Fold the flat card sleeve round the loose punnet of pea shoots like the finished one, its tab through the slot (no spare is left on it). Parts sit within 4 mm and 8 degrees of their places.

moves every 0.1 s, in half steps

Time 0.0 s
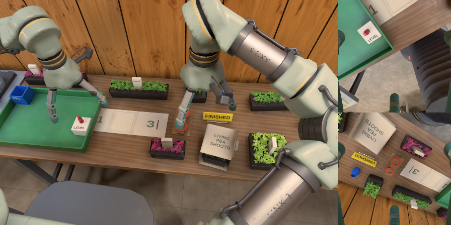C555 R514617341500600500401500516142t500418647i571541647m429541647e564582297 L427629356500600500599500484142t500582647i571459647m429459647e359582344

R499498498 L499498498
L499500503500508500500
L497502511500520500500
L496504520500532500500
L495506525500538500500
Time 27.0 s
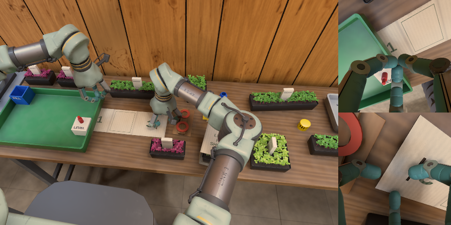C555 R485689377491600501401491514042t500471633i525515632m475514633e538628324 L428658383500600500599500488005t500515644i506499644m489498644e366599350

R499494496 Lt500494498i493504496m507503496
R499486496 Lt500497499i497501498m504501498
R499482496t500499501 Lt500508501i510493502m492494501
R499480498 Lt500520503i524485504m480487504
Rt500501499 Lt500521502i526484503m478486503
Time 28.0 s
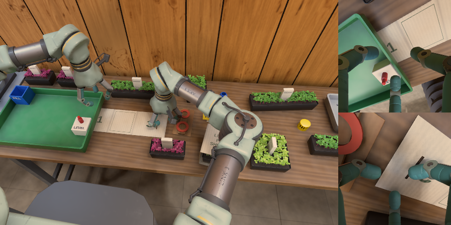C555 R485688377491600501401490514042t500471633i525515632m475514633e539628324 L428658383500600500599500488052t500534646i530483647m470484646e366599350

R499510498 Lt500499500
hold
Li499500500m501500500
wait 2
R493502498
R487502498
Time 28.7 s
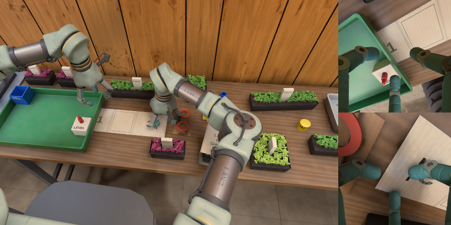C555 R485689377491600501401491514042t500471633i525515632m475514633e538628324 L428658383500600500599500488051t500533646i529483647m471484646e366599350

R485502498501498502500
R487500498
hold
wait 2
R495500497
R493500498t500502499
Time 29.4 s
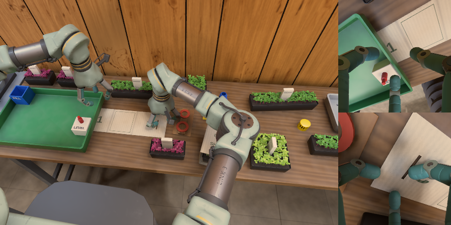C555 R483689377491600501401491514042t500470633i525515632m475514633e537628325 L428658383500600500599500488051t500533646i529483647m471484646e366599350

R491500499
R491500499
Rt500503499
Rt500504499
R492500496
hold
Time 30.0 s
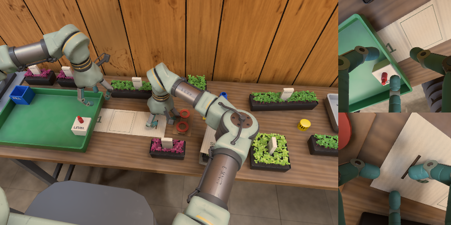C555 R482689377491600501401491514043t500469633i525515632m475514633e537629325 L428658383500600500599500488051t500533646i529483647m471484646e366599350

Rt500505499
hold
hold
Rt500505499
hold
R495500497
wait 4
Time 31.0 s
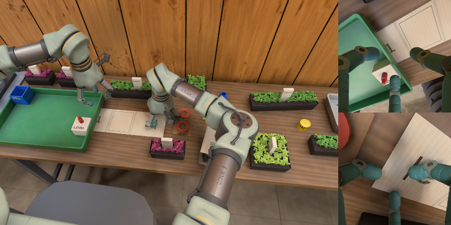C555 R482689377491600501401490514041t500472632i525515632m475514633e537629325 L428658383500600500599500488051t500533646i529483647m471484646e366599350

hold
hold
Rt500502500
hold
Rt500501500
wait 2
R495500497 L503502497499492496500t500496500i496503500m504502500
R493500498t500501500 L506506494500486492500
R491500499t500499500 L512512492498476486500t500496500i496503500m504502500
